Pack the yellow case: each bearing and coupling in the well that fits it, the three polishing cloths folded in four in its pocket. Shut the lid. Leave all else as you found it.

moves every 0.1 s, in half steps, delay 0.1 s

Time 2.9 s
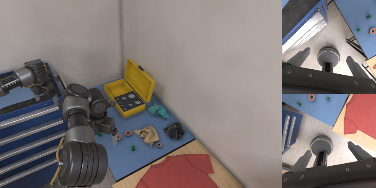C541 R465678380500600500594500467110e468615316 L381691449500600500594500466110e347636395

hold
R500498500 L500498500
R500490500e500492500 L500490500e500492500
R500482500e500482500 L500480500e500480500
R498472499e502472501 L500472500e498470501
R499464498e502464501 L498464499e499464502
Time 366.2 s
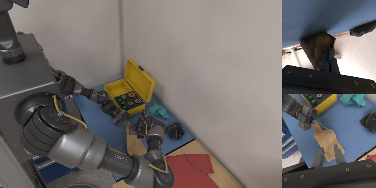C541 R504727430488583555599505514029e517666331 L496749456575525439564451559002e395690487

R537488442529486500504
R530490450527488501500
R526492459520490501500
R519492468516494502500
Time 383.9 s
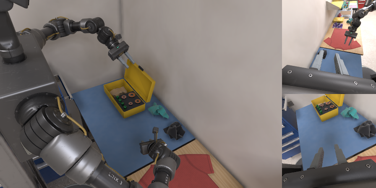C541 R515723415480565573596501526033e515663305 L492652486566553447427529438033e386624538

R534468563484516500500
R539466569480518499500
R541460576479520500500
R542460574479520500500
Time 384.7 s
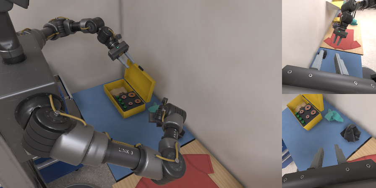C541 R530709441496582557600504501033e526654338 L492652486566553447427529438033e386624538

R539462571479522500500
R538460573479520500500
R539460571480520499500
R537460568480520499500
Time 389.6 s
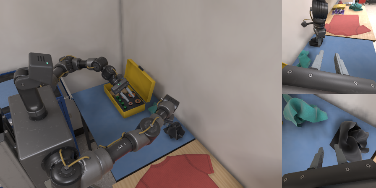C541 R546755471509595530596500471033e513683397 L492715486566553447427529438033e386686538

R505526505
R504530507500502500500
R509522511502502499500
R513516512503502497500
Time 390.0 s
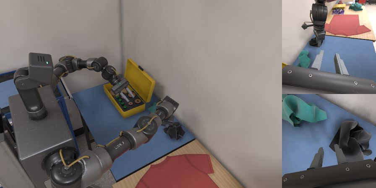C541 R547759472509595529596500471033e509683401 L492715486566553447427529438033e386686538

R505524504500502500500e483506516
R500532500e500524492
R498540493e511530484 L501500498
R501532496e505526489
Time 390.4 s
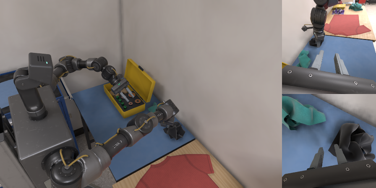C541 R548765474509595530595500469033e506687403 L492715486566553447427529438033e386686538

R501514502e499514496
Re499508498
R499504502500500500496
R502504501e504508495
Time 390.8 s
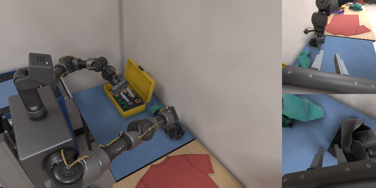C541 R548767473510595530595500469033e506688403 L492715486566553447427529438033e386686538

R504504499500500500493e508510492
R504504499e507512491
R504504499500500500494e506508493
R507504498e504508493
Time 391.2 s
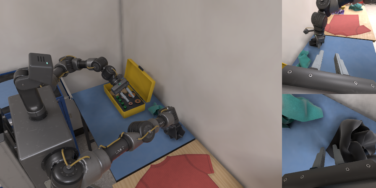C541 R549767473510595529595499469018e507690402 L492715486566553447427529438033e386687538

R507504498501500502495e504508493
R509504498e505512491
R507504498500500500496
R509504498
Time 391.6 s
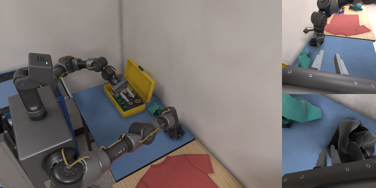C541 R550767473509595529595500469007e508691400 L492715486566553447427529438033e386686538

R507504498500500500497e502512494
R509504498
R507504498500500500505
hold
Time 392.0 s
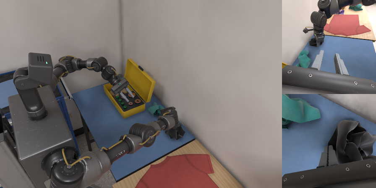C541 R551767473509595529595500470002e508692400 L492715486566553447427529438033e386687538

hold
R502504499500502500495
R505504497e502512494
Re502516492
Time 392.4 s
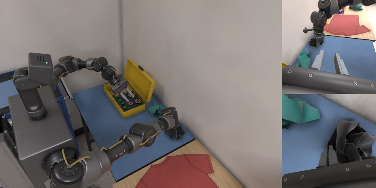C541 R551767473509595529595500469001e509692399 L492715486566553447427529438033e386687538

hold
hold
hold
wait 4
R496478493
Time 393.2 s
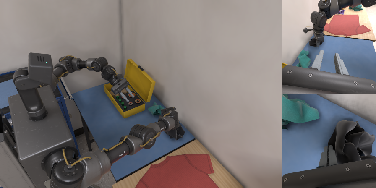C541 R551767473509595529595500469001e509693399 L492715486566553447427529438033e386687538

R486454484
R474432474500498500500
R467430468502496501500
R474444474502494501500
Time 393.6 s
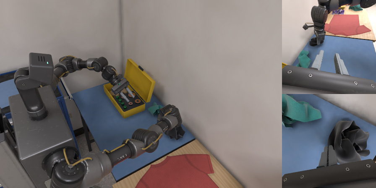C541 R548758469510595530595499470001e513698392 L492715486566553447427529438033e386687538

R481470480500492500500
R491476495503492497500e516486486
R491480495503490497500e532464474
R486488484500490500500e538456467
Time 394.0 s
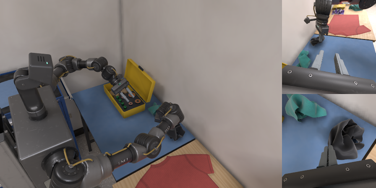C541 R545752466510594532596499474001e515698389 L492715486566553447427529438033e386687538

R482494474499490502500e532472467
R480488476502488501500e529484464
R470478467503480497500e537480448
R458470455504472495500e542480431
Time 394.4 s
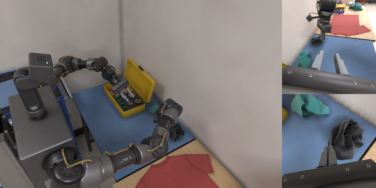C541 R542749463509594533598498481001e522692383 L492715486566553447427529438033e386686538

R450466447505468495500e541480426
R451466445505466497500e536478429
R451468445505466497500e533468432
R455468452504470495500e527462439
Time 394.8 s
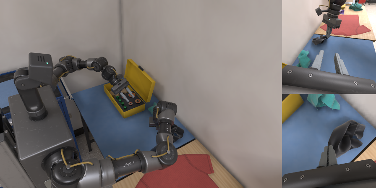C541 R532742451505592538600493504001e532687365 L492715486566553447427529438033e386687538

R458470457504472495500e523460448
R465474463503476497500e517466453
R471480469502480499500e513468460
R481486480502486499500e509470475
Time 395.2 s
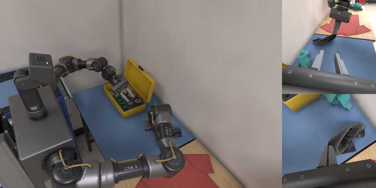C541 R525737444501591541598490519001e535681357 L492715486566553447427529438033e386687538

R489494489e506480487
hold
hold
hold
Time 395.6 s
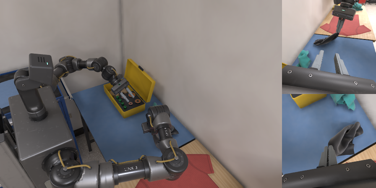C541 R522735441500591542596489525001e536677354 L492715486566553447427529438033e386687538

hold
R500496500e500498500 L500498500e500492500
R500490500e500492500 L500490500e500486500
R500480500e500480500 L500478500e500476500
